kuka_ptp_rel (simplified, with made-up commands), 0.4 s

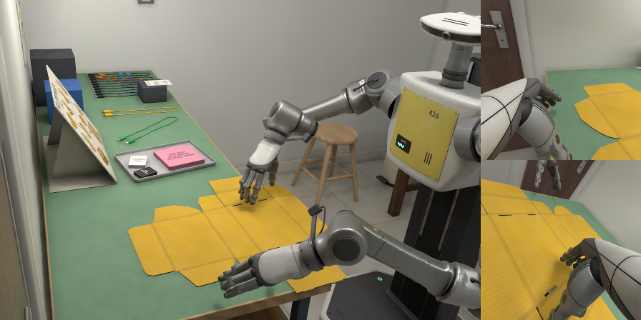R joints 42 42 -41 131 44 -90 44, 565 -110 838, -3 -1 -100, 87 50 -3, 104, tips 9 -10 133, 25 112 135, 7 112 135, -11 113 131. L joints 38 46 -27 100 50 -56 59, 760 234 855, 15 -58 -80, -99 -13 -10, 104, tips 9 10 133, 25 -112 135, 6 -113 135, -11 -113 131. Torso joints 590. Base. Camera 1116 913 1510, -37 -81 -44, -92 38 7

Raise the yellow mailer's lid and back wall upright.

R: PTP_REL {A1 1.19, A2 -2.86, A3 -2.90, A4 1.71, A5 0.19, A6 1.36, A7 -2.89}
L: PTP_REL {A1 0.68, A2 -6.05, A3 3.50, A4 -11.19, A5 3.97, A6 11.72, A7 -3.03}
